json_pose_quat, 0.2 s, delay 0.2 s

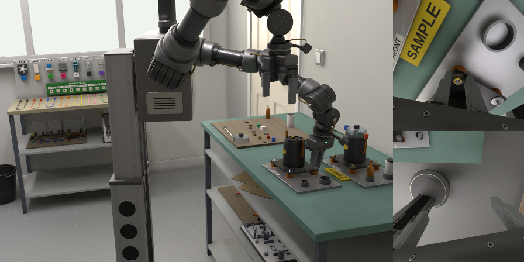R 389 -302 392, 0 0 -100, 50 -87 0, 110. L 584 43 47, -12 13 -98, -77 -64 1, 24. Base. Camera 199 -1598 666, -4 96 -28, 100 3 -3
{"right": {"position": [0.389, -0.302, 0.392], "rotation": [0.000, 0.966, 0.257, 0.001], "gripper": 0.110}, "left": {"position": [0.584, 0.043, 0.047], "rotation": [0.035, -0.902, 0.422, 0.082], "gripper": 0.024}, "base": [0.000, 0.000, 0.000]}

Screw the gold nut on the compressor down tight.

{"right": {"position": [0.389, -0.301, 0.392]}, "left": {"position": [0.586, 0.046, 0.048], "rotation": [0.011, -0.986, 0.143, 0.088], "gripper": 0.026}}
